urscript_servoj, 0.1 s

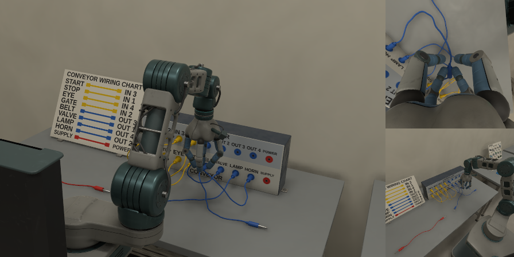R joints 82 -81 21 93 0 66 -104, 489 -167 961, 0 0 -100, -23 97 0, 26, tips 0 -26 158, 27 0 158, 0 19 160, -19 0 160. Torso joints 566. Base. Camera -749 -604 1625, 86 33 -38, 37 -93 5
servoj([1.4232, -1.4156, 0.3736, 1.6249, 0.0001, 1.1438, -1.8098])
rq_move(214)
set_thumb([0.000, -0.026, 0.158])
set_index([0.027, 0.000, 0.158])
set_middle([0.000, 0.019, 0.160])
set_ring([-0.019, 0.000, 0.160])
set_torso([0.566])
set_base([0.000, 0.000, 0.0000])

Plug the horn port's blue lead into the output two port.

servoj([1.3805, -1.3718, 0.4162, 1.4988, 0.0000, 1.2271, -1.4531])
rq_move(237)
set_thumb([0.000, -0.027, 0.158])
set_middle([0.000, 0.004, 0.153])
set_ring([-0.005, 0.000, 0.153])
set_base([0.000, 0.000, 0.0003])
